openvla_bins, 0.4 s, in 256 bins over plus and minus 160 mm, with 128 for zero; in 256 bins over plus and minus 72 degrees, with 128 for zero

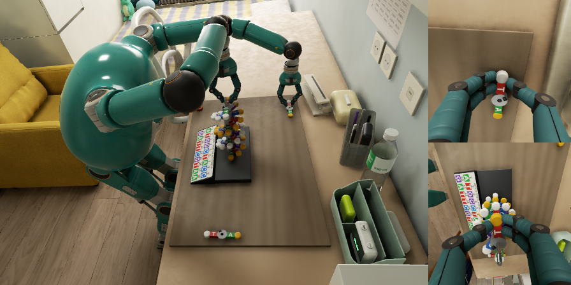R 47 -152 986, 18 75 63, 98 -8 -18, 10, tips 0 -18 145, 12 10 147, -12 9 146. L 331 -184 1290, 9 77 63, 99 -2 -12, 14, tips 0 19 146, 12 -13 147, -12 -12 147. Base. Camera 1588, -13 -71 -69

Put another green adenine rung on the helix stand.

128 129 129 128 128 128 0 128 128 128 128 128 128 128 128 128 128 128 128 128 128 128 0 128 117 123 128 134 124 128 137 125 128 128 128
